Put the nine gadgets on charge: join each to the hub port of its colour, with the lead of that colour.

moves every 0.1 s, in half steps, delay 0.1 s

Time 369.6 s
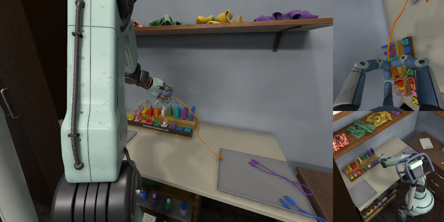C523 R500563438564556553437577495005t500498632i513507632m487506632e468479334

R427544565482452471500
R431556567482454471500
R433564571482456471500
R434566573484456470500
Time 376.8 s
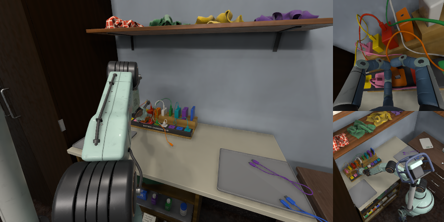C523 R458618501512552585537577448004t500498632i513506632m488505632e460527385

hold
hold
hold
R499500498503502501500
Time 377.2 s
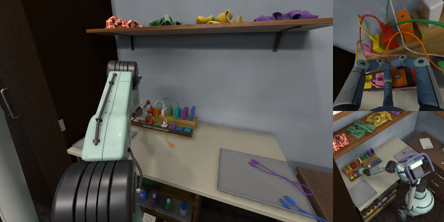C523 R458618501512552585537577448004t500498632i513506632m488506632e460527385

R501498497504506500500
R500498496508510498500
R501496495512512497500
R500494493514514496500
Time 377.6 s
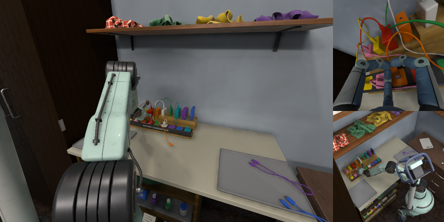C523 R458617501516547587535579450004t500498632i513506632m488506632e459527385

R500494493513516494500
R500498493510512497500
R502498496506508499500
hold
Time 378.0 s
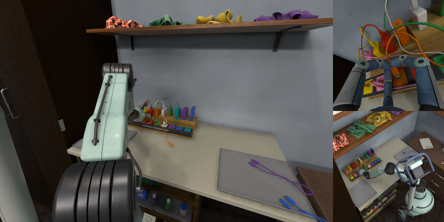C523 R459616499525540588533582453004t500498632i513505632m488506632e455529385

hold
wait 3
R499502498
R497504499
R498506501
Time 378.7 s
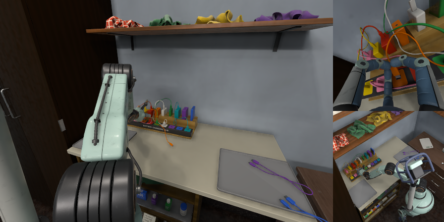C523 R459616499527539588532583454004t500498632i513505632m488506632e455529385

R498508501
R498508501
R499506503
R499506503
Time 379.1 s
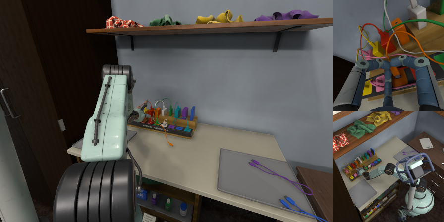C523 R458617500527539588532582454004t500498632i513505632m488506632e455531386

R499508503
R497508502
R499498498
hold
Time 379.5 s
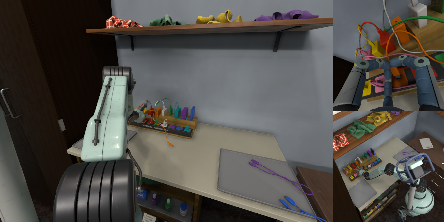C523 R458618500527539588532582453004t500498632i513505632m488506632e454532386

hold
hold
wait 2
R500504500
R500508500
